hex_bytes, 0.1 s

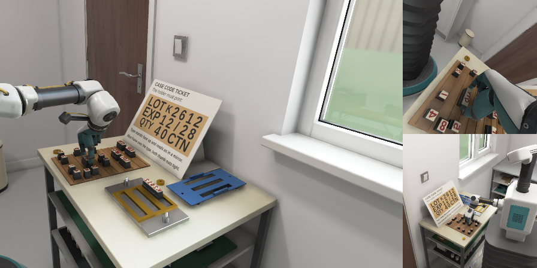R -340 414 845, 0 100 0, -66 0 75, 29, tips 15 16 124, 15 74 126, 6 45 64, -10 42 57, -22 42 52. Base. Camera 458, 4 33 94, 99 -11 0

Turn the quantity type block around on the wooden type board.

7F58128118067F5800DB0800800800800800800800800800800800800800800800800800800
